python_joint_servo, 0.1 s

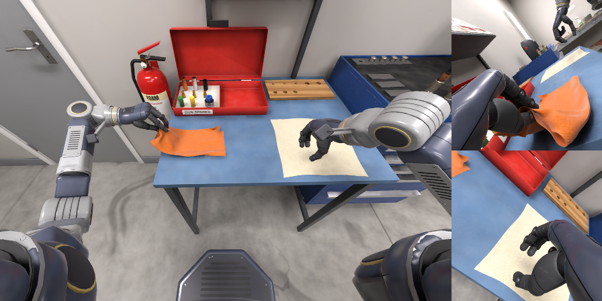R joints 73 76 -64 127 69 -91 39, 405 -242 960, -1 0 -100, 99 12 -1, 35, tips 15 22 124, 24 72 125, 6 72 126, -10 40 66, -21 39 59. L joints 47 54 -40 58 113 -96 -79, 540 219 919, 11 -67 -73, -12 72 -68, 0, tips 15 -39 125, 25 -47 125, 6 -49 126, -10 -41 57, -22 -41 52. Torso joints 486. Base. Head 0 52. Camera 108 0 1340, 61 0 -79, 0 -100 0
right.servo_j([1.273, 1.332, -1.122, 2.220, 1.212, -1.586, 0.672])
right.gripper.move(0.035)
right.move_thumb(0.015, 0.022, 0.124)
right.move_index(0.024, 0.072, 0.125)
right.move_middle(0.006, 0.072, 0.126)
right.move_ring(-0.010, 0.040, 0.066)
right.move_little(-0.021, 0.039, 0.059)
left.servo_j([0.812, 0.939, -0.695, 1.006, 1.967, -1.669, -1.380])
left.gripper.move(0.000)
left.move_thumb(0.015, -0.039, 0.125)
left.move_index(0.025, -0.047, 0.125)
left.move_middle(0.006, -0.049, 0.126)
left.move_ring(-0.010, -0.041, 0.057)
left.move_little(-0.022, -0.041, 0.052)
torso.move(0.486)
base.move(0.000, 0.000, 0.000)
head.move(-0.001, 0.907)

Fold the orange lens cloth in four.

right.move_thumb(0.015, 0.023, 0.125)
right.move_ring(-0.010, 0.041, 0.066)
right.move_little(-0.022, 0.039, 0.059)
left.servo_j([0.799, 0.992, -0.725, 1.072, 1.909, -1.650, -1.292])
left.move_thumb(0.018, -0.069, 0.111)
left.move_index(0.019, -0.035, 0.119)
left.move_middle(0.004, -0.033, 0.117)
left.move_ring(-0.010, -0.042, 0.056)
left.move_little(-0.021, -0.042, 0.051)
